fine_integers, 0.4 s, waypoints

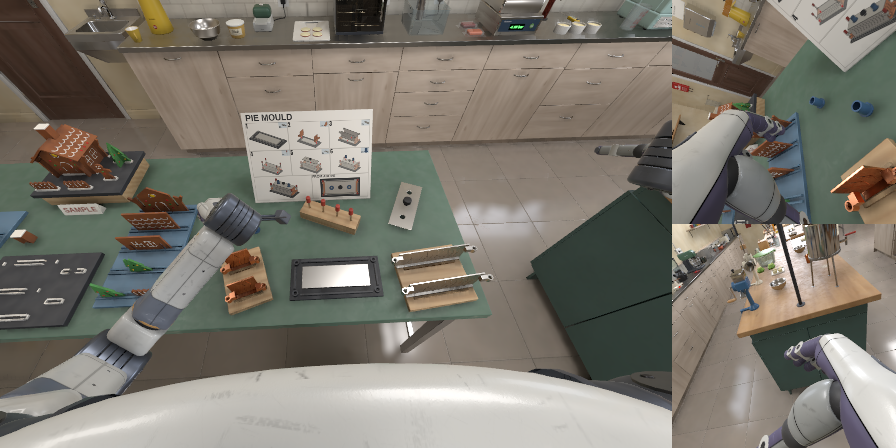R 429 -533 438, 76 -26 -60, -34 -94 -3, 96, tips 15 -12 123, 21 106 124, 4 106 125, -13 107 122, -28 104 102. L 484 260 194, -4 42 -91, -95 -31 -10, 96, tips 15 12 123, 23 -106 124, 6 -106 125, -10 -40 67, -21 -39 60. Base. Head -3 55. Camera 122 -4 725, 57 -3 -82, -5 -100 0
42917,-53289,43841,26538,-4886,13435,9600,1494,-1203,12307,2112,10563,12425,394,10631,12533,-1255,10666,12163,-2813,10435,10223,48392,25986,19421,-22747,16134,4064,9600,1508,1228,12299,2325,-10554,12429,593,-10615,12531,-970,-3989,6661,-2150,-3886,6000,0,0,0,-510,9611

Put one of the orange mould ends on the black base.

42946,-53309,43859,26533,-4883,13440,9600,1492,-1200,12307,2112,10562,12425,393,10631,12533,-1256,10666,12164,-2814,10435,10224,48320,26048,18226,-22731,16098,4142,8060,1508,128,12399,2325,-9054,12529,593,-9415,12531,-975,-3984,6665,-2052,-3840,5987,-1,6,-1,-521,9607
